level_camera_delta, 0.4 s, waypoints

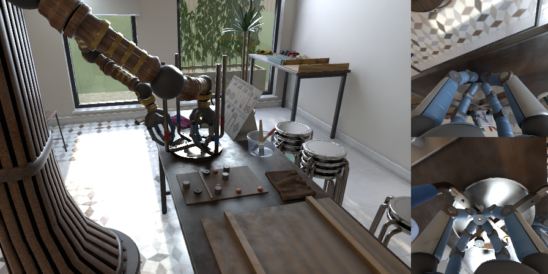R -7 617 1348, 0 100 0, -59 0 80, 25, tips 0 -23 178, 24 -1 178, 0 22 177, -21 0 178. L -189 651 1418, 38 92 -6, -54 27 80, 15, tips 0 18 179, 18 0 179, 0 -17 179, -18 0 179. Base. Camera 685, 0 40 92, 100 -1 0

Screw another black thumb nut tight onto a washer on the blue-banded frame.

R500500499499595500484t500514492i481501490m500485491r518499490 L500502500500500500502t500500501i500500500m501499501r498499501 B500500500
